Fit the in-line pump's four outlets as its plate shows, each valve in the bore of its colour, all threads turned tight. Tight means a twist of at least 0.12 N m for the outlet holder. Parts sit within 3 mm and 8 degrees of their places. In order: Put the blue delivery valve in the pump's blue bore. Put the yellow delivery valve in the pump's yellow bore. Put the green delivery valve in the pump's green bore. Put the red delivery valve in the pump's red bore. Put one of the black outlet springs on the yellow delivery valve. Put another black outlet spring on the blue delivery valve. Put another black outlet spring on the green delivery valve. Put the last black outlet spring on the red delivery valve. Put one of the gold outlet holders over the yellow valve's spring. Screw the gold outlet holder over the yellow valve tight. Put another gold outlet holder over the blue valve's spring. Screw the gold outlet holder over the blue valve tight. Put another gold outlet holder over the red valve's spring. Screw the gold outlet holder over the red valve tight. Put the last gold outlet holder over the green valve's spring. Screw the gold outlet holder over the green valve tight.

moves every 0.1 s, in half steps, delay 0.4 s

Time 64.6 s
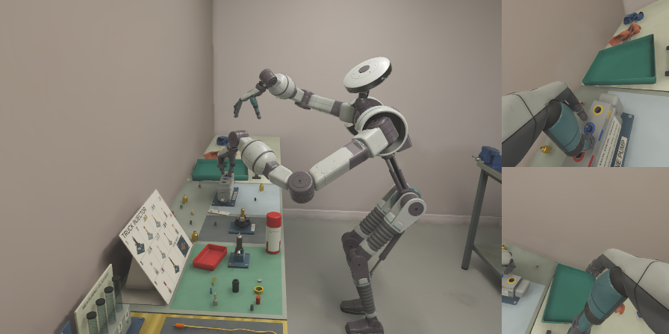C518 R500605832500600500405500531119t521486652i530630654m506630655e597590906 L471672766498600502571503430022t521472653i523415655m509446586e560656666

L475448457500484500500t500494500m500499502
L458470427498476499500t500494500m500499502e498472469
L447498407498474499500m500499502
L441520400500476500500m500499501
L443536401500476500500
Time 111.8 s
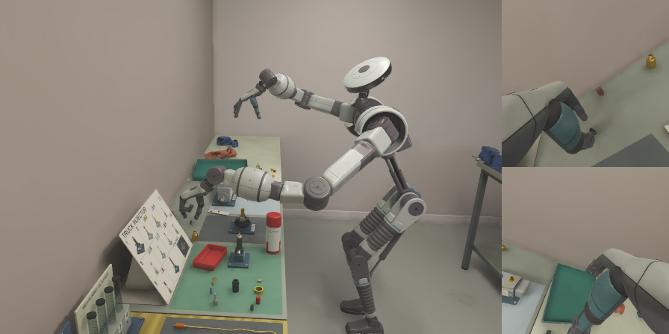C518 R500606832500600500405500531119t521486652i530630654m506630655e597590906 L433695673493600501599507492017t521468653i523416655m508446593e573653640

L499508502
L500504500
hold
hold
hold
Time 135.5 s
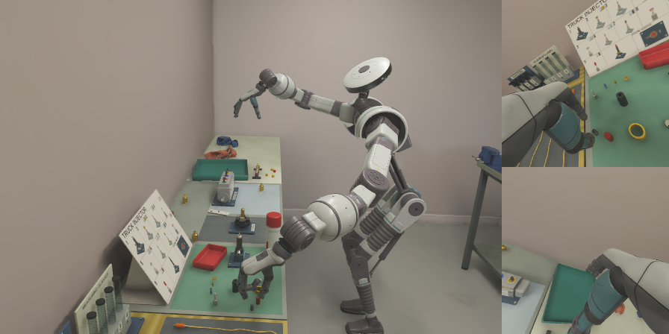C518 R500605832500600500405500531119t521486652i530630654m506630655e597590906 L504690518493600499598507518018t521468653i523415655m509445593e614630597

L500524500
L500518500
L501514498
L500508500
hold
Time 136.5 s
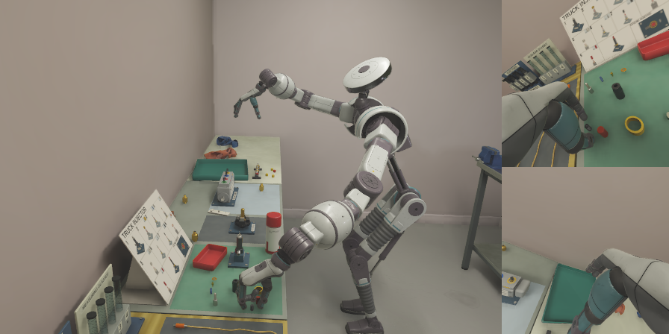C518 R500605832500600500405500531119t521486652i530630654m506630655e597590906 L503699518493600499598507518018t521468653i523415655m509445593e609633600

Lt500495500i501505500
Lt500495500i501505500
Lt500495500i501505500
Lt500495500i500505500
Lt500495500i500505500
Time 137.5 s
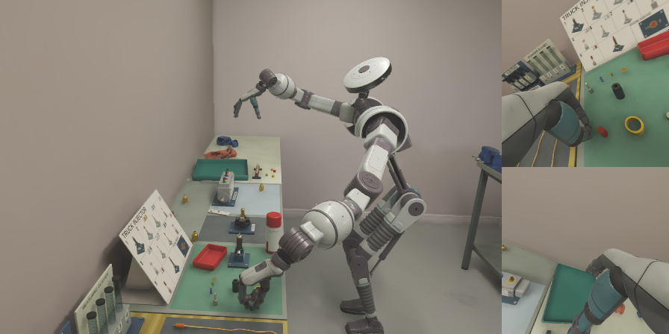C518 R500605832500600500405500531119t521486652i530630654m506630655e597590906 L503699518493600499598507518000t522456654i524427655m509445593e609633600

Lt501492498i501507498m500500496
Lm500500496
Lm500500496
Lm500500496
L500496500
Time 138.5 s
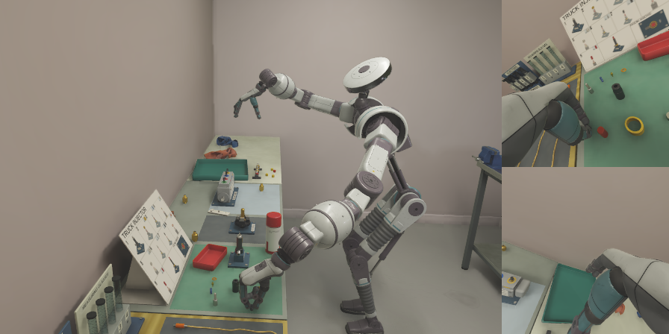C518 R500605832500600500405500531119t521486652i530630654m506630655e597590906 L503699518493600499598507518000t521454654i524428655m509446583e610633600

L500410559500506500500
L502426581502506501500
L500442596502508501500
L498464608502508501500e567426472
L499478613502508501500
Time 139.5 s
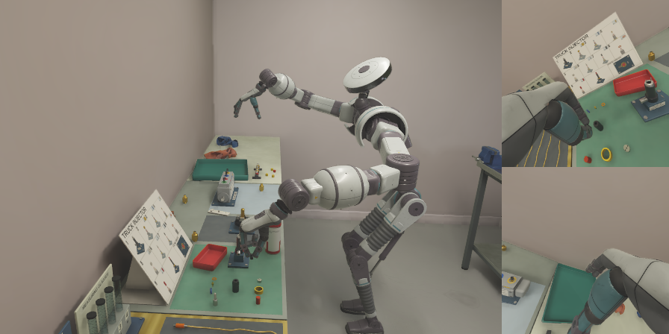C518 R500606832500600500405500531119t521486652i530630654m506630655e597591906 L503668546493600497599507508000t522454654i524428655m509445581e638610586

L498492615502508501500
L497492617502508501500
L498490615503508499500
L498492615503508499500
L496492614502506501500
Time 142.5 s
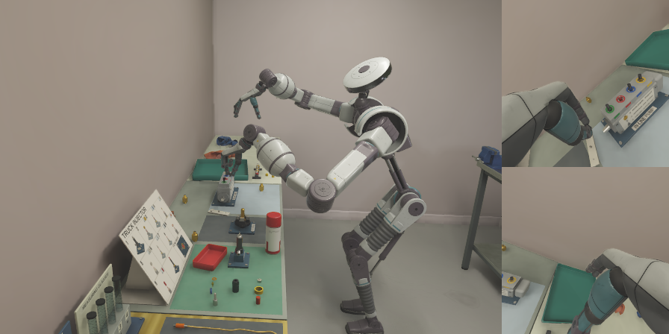C518 R500605832500600501405500531119t521486652i530630654m506630655e597590906 L478655723494600502595507469000t522454654i524428655m509445581e577654635

L481542573501508503500
L488548543499508502500
L495542517500506500500e505512504
L499526502
L501510498502502501500
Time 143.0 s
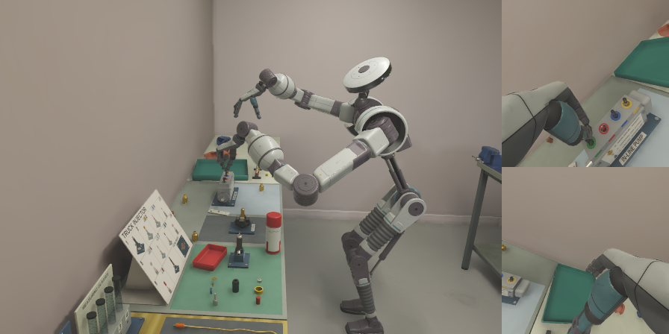C518 R500606832500600500405500531119t521486652i530630654m506630655e597590906 L471659749494600502593506463000t522454654i524428655m509445581e564655656

hold
hold
hold
L502502501
L504504500
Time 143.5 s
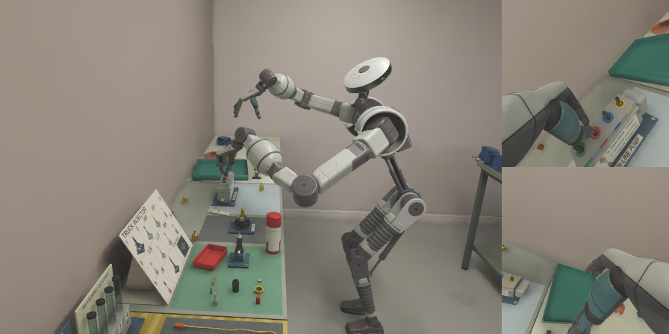C518 R500605832500600500405500531119t521486652i530630654m506630655e597590906 L469665753494600503591507459000t522454654i524428655m509445581e564658659

L506506501
L504508500
L500508500
L498510499
L499508502
L501510503
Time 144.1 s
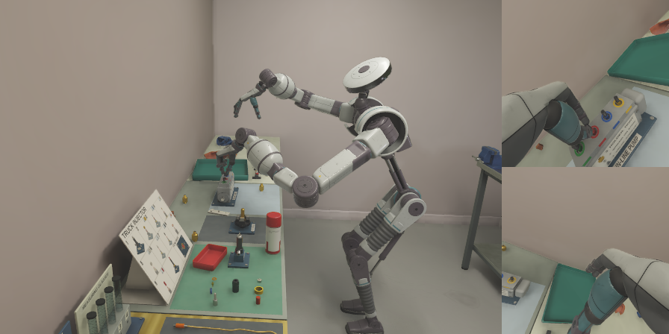C518 R500605832500600500405500531119t521486652i530630654m506630655e597591906 L470666753494600503591507459000t522454654i524428655m509445581e565658659

L500506500
Lt503493498
hold
hold
Lt500497499i500504499
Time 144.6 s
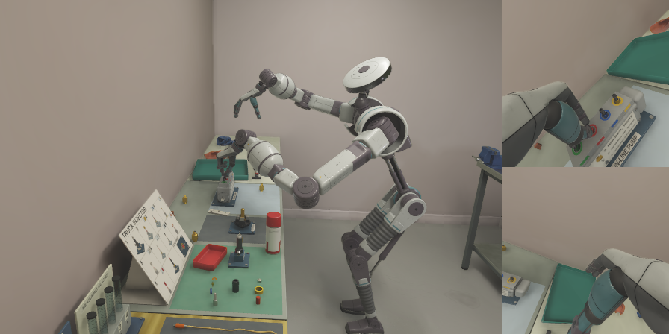C518 R500605832500600500405500531119t521486652i530630654m506630655e597590906 L470668753494600503591507459000t522454654i524428655m509445581e565659659

Lt499500500i500501500
Lt499500500i500499500
Lt500501500
Li500499500
Lt500501500i500499500
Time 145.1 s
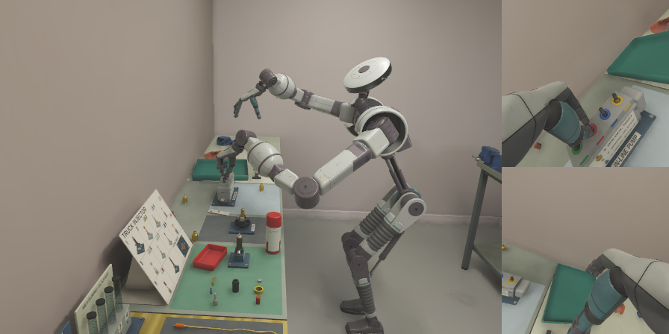C518 R500605832500600500405500531119t521486652i530630654m506630655e597590906 L470669753494600503591507459000t523454654i524428655m509445581e566660659

Lt500505500i499495500m500500501
Lt500508499i499492499m500499504
Lt500510499i499490499m500499505
Lt500508500i499493500m500501508
Lm500502505
Lm500501505
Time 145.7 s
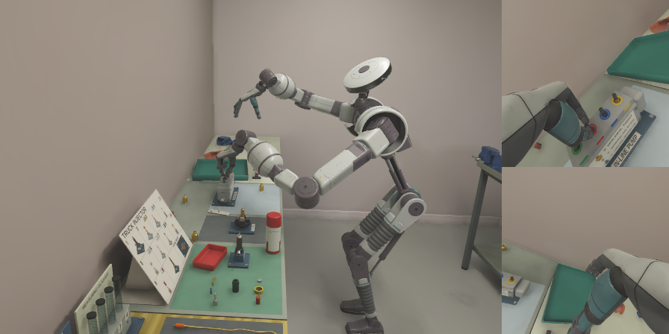C518 R500605832500600500405500531119t521486652i530630654m506630655e597591906 L470669753494600503591507459002t522457654i524425655m509445581e566660659

L500488500
L500468500500502500500
L495450482500504500500m499500501
L488446453500508500500
L482460420500510500500
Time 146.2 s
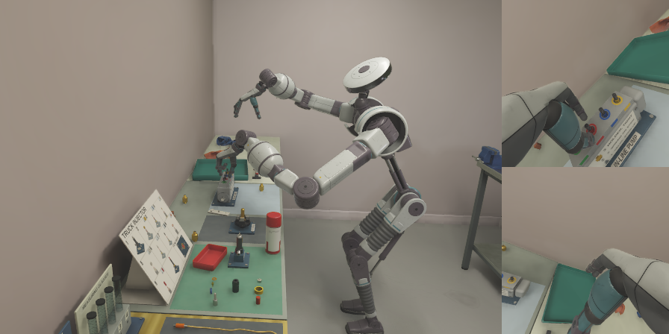C518 R500605832500600500405500531119t521486652i530630654m506630655e597590906 L470669753494600503591507459017t522468653i523415655m509446590e566660659

L477482398500510500500
L474502388501510498500
L473514388501512498500
L474520388500512500500e532486442
L474522388500510500500e530484446
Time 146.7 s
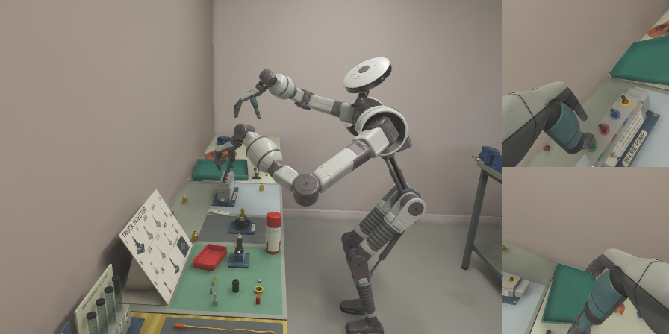C518 R500605832500600500405500531119t521486652i530630654m506630655e597590906 L468659745493600503589507455018t522468653i523415655m508446592e565654654

L474522388500510500500
L474524388500510500500
L473522388500510500500
L474522388499510497500
L474522390498510499500
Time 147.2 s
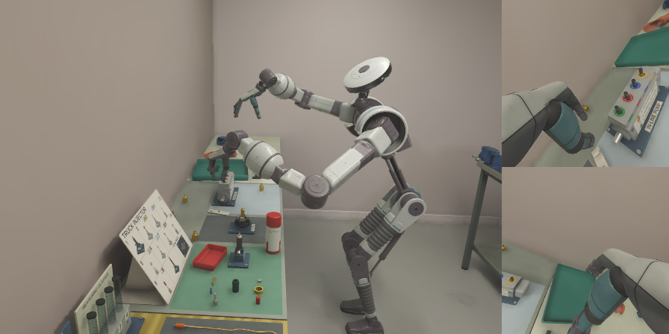C518 R500605832500600500405500531119t521486652i530630654m506630655e597590906 L462661716494600503584507446018t522468653i523415655m508446592e572651639

L474522390500510500500
L474522390500510500500
L474520388500510500500
L474522390498510499500
L474522390498510499500
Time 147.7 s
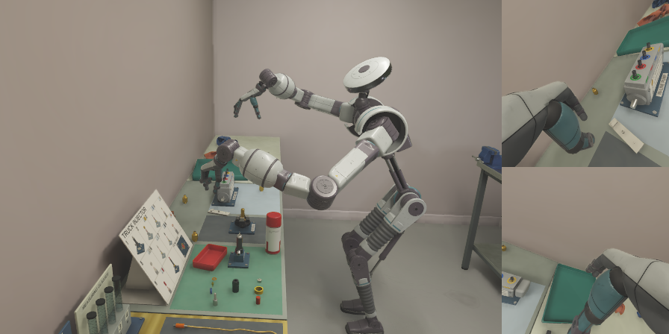C518 R500605832500600500405500531119t521486652i530630654m506630655e597590906 L455667688495600503579506439018t522468653i523415655m508446592e577648631

L474522390498512499500
L475524391497512501500
L475526397497510501500
L476530409498510499500
L483532429498510499500
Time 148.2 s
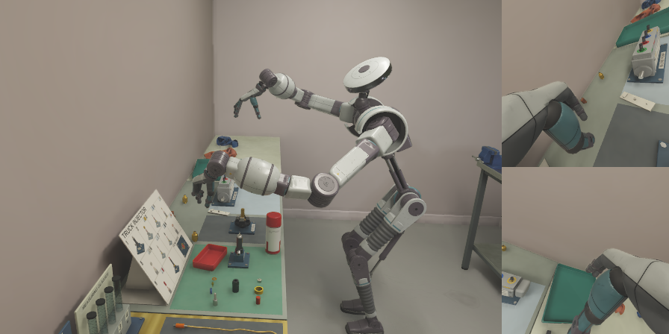C518 R500605832500600500405500531119t521486652i530630654m506630655e597590906 L449673660496600504573506432018t522468653i523415655m508446592e576644630

L488532453497510501500
L493526475497508501500
hold
hold
hold
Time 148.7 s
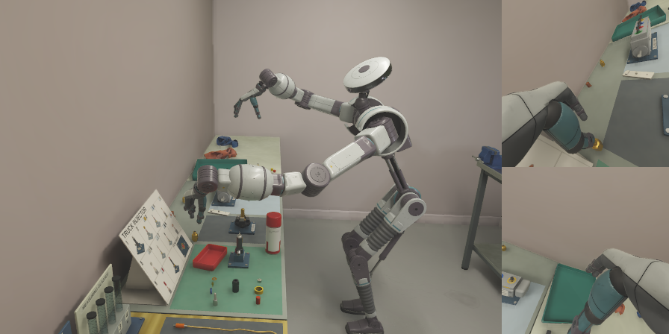C518 R500605832500600501405500531119t521486652i530630654m506630655e597590906 L443680636497600505565506425018t522468653i523415655m508446592e567635636

hold
L500512500
L500524500
L502532501
L500530500
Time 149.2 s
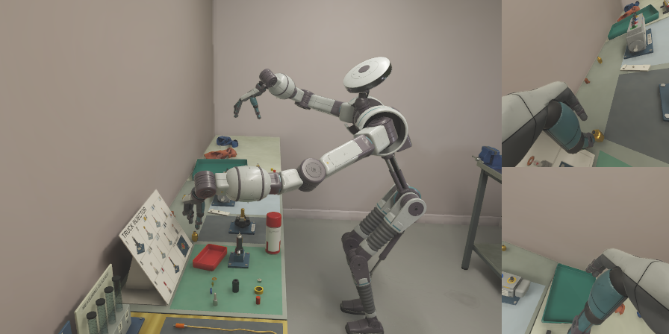C518 R500605832500600500405500531119t521486652i530630654m506630655e597590906 L442683633496600504563506422018t522468653i523415655m508446592e563632639

L500528500
L500524500
L502518501
L500514500
hold
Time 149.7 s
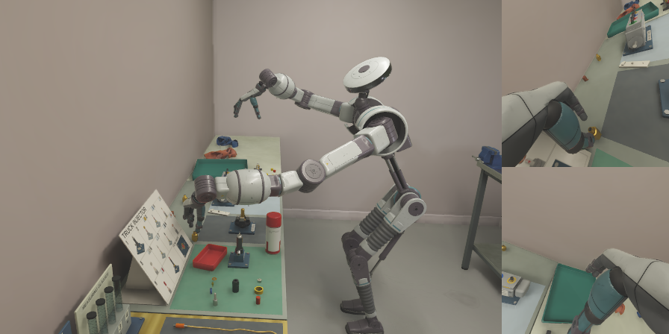C518 R500606832500600500405500531119t521486652i530630654m506630655e597590906 L443689632497600504563505422018t522468653i523415655m508446592e563634640

hold
hold
Lt500497500i500503500
Lt500494500i501506500
Li501506500
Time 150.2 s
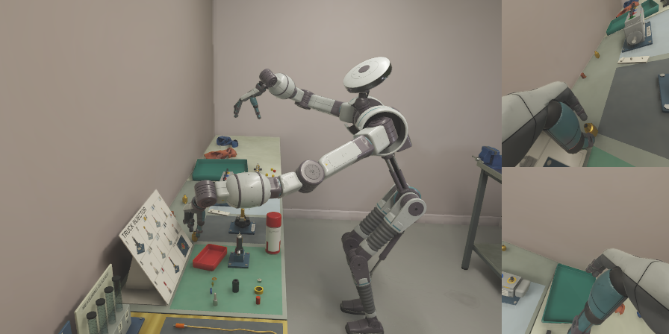C518 R500605832500600500405500531119t521486652i530630654m506630655e597590906 L443693632496600504563506422018t522468653i523415655m508446592e563634642

Lt500495500i501506500
Lt500495500i501506500
Lt500495500i501506500
Lt499495500i500506500
Lt499495500i500506500
Lt500497499i500504499
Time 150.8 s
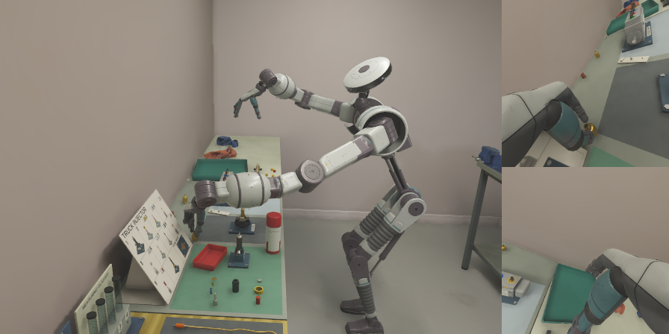C518 R500605832500600500405500531119t521486652i530630654m506630655e597590906 L443693632496600504563505422008t522462654i524422655m508446592e563634642

Lt501491497i501509497m501500498
Lt502485494i503514494m501500496
Lt502483494i503516494
Lt502483495i503517494m500500496
Lm500500496
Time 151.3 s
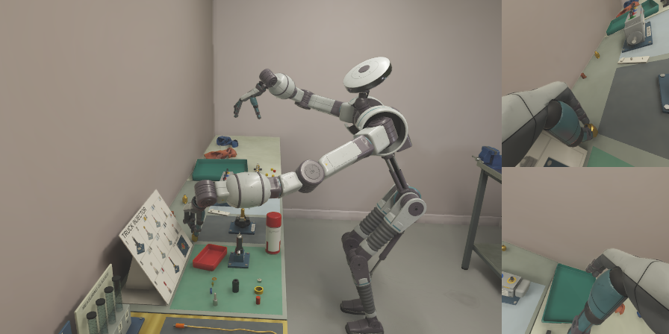C518 R500605832500600500405500531119t521486652i530630654m506630655e597590906 L443693632496600504563506422001t521458654i524428656m508446592e563634642

Lm500500496
Lm500500496
hold
Lm500500496
L499488502500498500500
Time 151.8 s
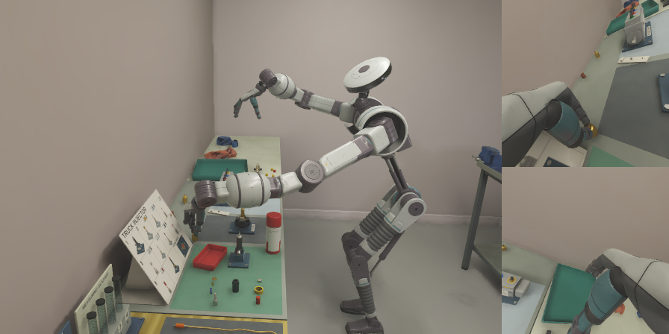C518 R500605832500600500405500531119t521486652i530630654m506630655e597590906 L443693632496600504563505422000t521456653i525429655m509446586e563634642

L501468503500492500500
L503444512500488500500t503483495m500499498e534514458
L509426530500484500500e544516449
L512422553500482500500e545520452
L517428577500480500500e544524460
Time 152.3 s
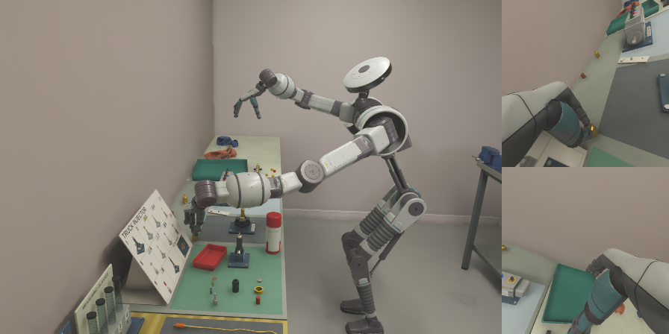C518 R500606832500600500405500531119t521486652i530630654m506630655e597590906 L443693633496600504563505423000t521456653i525429655m509446580e563635641

L519446596500480500500e537526470
L520456605502482501500e531522479
L521468607502482501500
L523474608503482499500
L522476610503480499500
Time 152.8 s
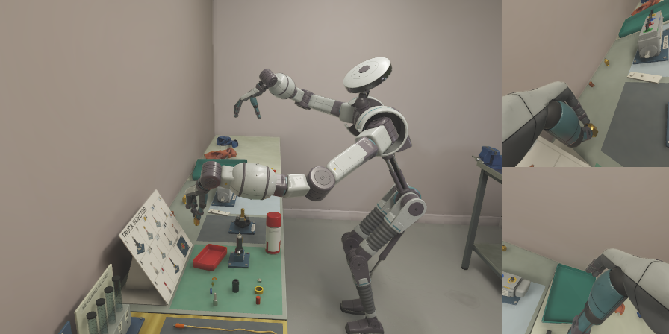C518 R500606832500600500405500531119t521486652i530630654m506630655e597591906 L445676642496600503573504432000t521456653i525429655m509445579e573639630

L522474610502480501500
L524476611500482500500
L524476611500482500500
L522476610503482499500
L522476610502482501500e478506530
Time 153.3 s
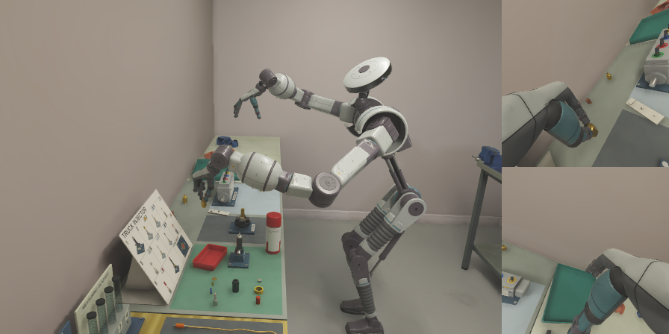C518 R500605832500600500405500531119t521486652i530630654m506630655e597590906 L450667669496600502584505446000t521456653i525429655m509445579e578644628

L522474610500482500500
L523476613500482500500
L522476610500480500500
L522476610500480500500
L522474610500482500500
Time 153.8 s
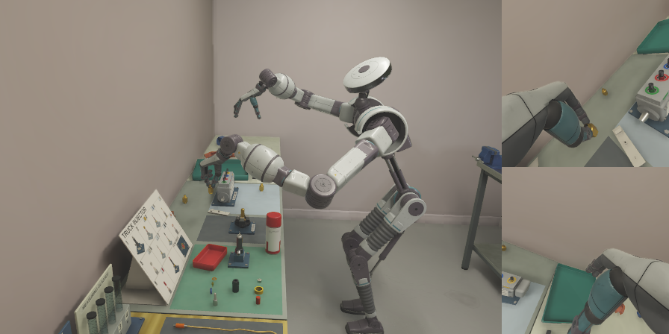C518 R500605832500600500405500531119t521486652i530630654m506630655e597590906 L456661697495600502592505460000t521456653i525429655m509445579e575648633

L524476611500482500500
L522476610498482499500e457494573
L522474610498482499500e456490577
L522476610500480500500e457490584
L524478611500480500500e461494590
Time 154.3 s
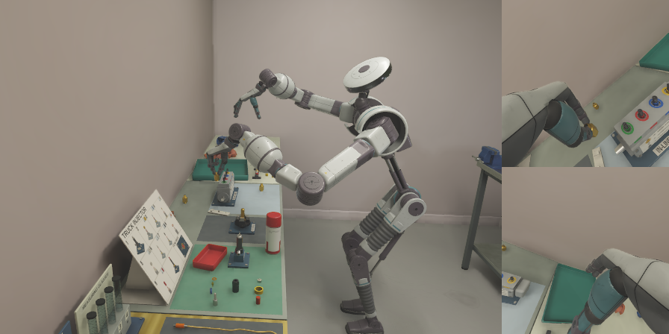C518 R500605832500600500405500531119t521486652i530630654m506630655e597590906 L461655725495600501597505476000t521456653i525429655m509445579e566650647

L523480613500482500500t504483495e463490595
L523486613500482500500e467490597
L522504604498482499500
L518522589497480501500
L512536562499480502500
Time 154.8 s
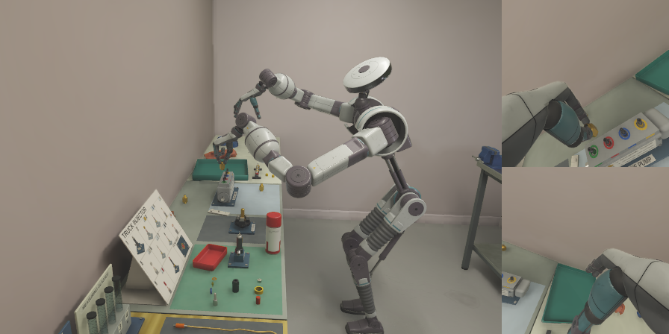C518 R500605832500600500405500531119t521486652i530630654m506630655e597590906 L467650753495600501600505493000t521456653i525429655m509445579e556648667

L508542532500482500500
L503534508500486500500
hold
hold
L500500500
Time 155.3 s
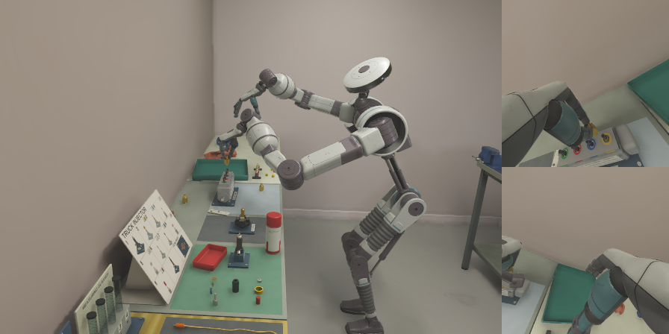C518 R500606832500600500405500531119t521486652i530630654m506630655e597590906 L472652777495600499599505510000t522456653i525429655m509445579e551649689

hold
L500500500500498500500
hold
L500500500
L500504500
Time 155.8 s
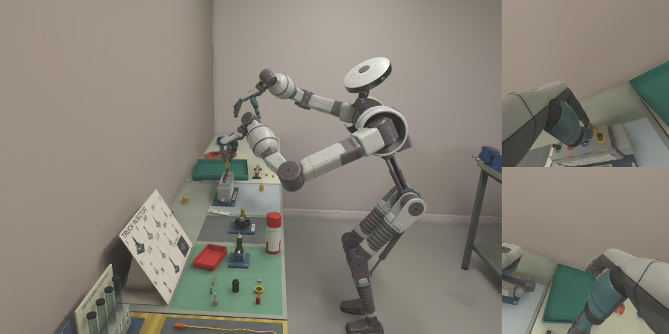C518 R500605832500600500405500531119t521486652i530630654m506630655e597590906 L472656778495600499599505516000t522456653i525429655m509445579e552651691

L499508502
L500510500
L500510500
L500510500
L500508500
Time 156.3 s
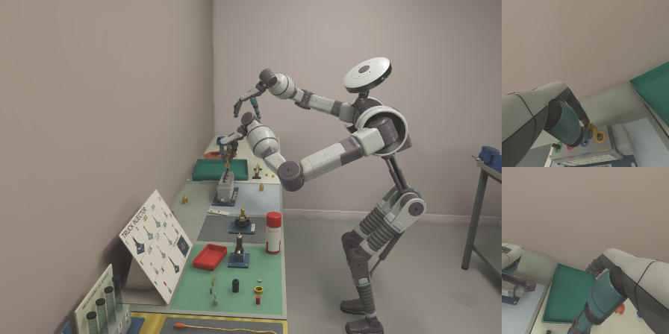C518 R500605832500600500405500531119t521486652i530630654m506630655e597590906 L472656778495600499598505517000t522456653i525429655m509445579e552651691

L502510501
L500510500
L500510500
L500508500
L501510498e501500494
